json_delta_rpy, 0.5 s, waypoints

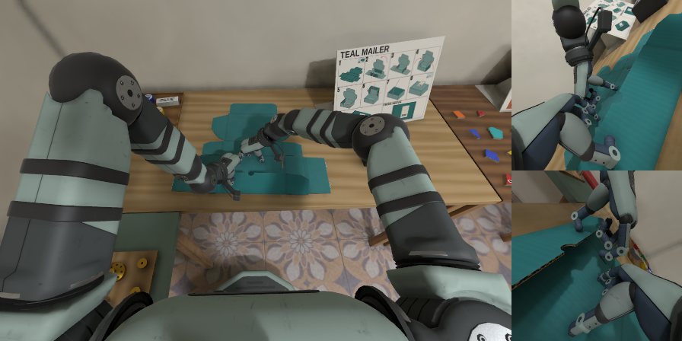R 559 8 12, 2 1 -100, 8 100 1, 55, tips 12 -7 104, 12 84 105, 5 37 61, -8 34 54. L 492 55 42, 21 -11 -97, -89 39 -24, 32, tips 18 -9 91, 13 -69 92, 5 -37 61, -8 -34 54. Base. Head -1 58. Camera 114 -3 644, 53 -1 -85, -2 -100 0

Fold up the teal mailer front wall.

{"right": {"position": {"x": -1.2, "y": -3.2, "z": -17.0}, "rotation": {"roll": -0.5, "pitch": 0.8, "yaw": 0.0}, "grip": 0.50, "thumb": {"thumb_x": -0.1, "thumb_y": 3.4, "thumb_z": 0.9}, "index": {"index_x": 0.9, "index_y": -1.3, "index_z": 0.8}, "middle": {"middle_x": 0.0, "middle_y": 0.0, "middle_z": -0.1}, "ring": {"ring_x": 0.0, "ring_y": 0.0, "ring_z": -0.1}}, "left": {"position": {"x": -57.5, "y": 12.7, "z": 29.9}, "rotation": {"roll": 0.8, "pitch": 0.2, "yaw": 0.0}, "grip": 0.38, "thumb": {"thumb_x": -5.4, "thumb_y": -0.8, "thumb_z": 1.1}, "index": {"index_x": 0.0, "index_y": -0.8, "index_z": 1.0}, "middle": {"middle_x": 0.0, "middle_y": 0.0, "middle_z": -0.1}, "ring": {"ring_x": 0.0, "ring_y": 0.0, "ring_z": -0.1}}, "base": {"forward": 0.2, "left": 0.0, "turn_left": 0.0}, "head": {"pan": 0.1, "tilt": 0.0}}
